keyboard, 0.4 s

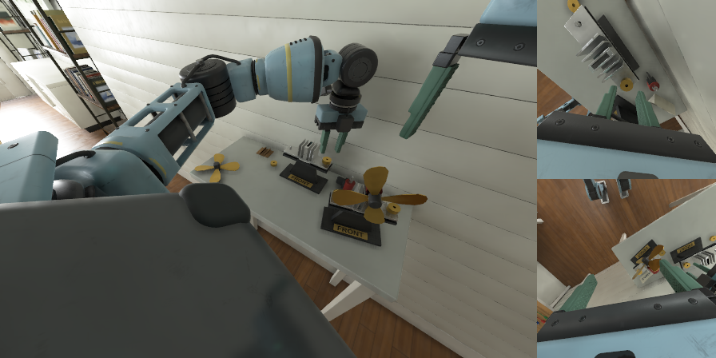R 205 105 144, 0 100 0, -60 0 80, 110. L 180 305 431, 0 100 0, 100 0 8, 34. Base. Head 53 45. Camera 1267, 0 71 71, 100 0 0

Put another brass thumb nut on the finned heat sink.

L> r56
